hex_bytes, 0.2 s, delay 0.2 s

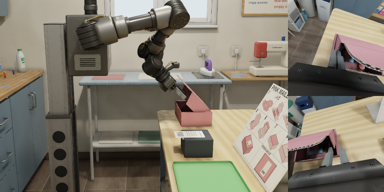R 182 389 1641, 70 71 7, 9 1 -100, 20. L 201 420 1863, 71 70 3, 6 -2 -100, 2. Base. Camera 1385, 0 23 97, 100 1 0

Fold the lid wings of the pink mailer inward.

83688B7F390D7E27B273B800800800800800800F7B800800800
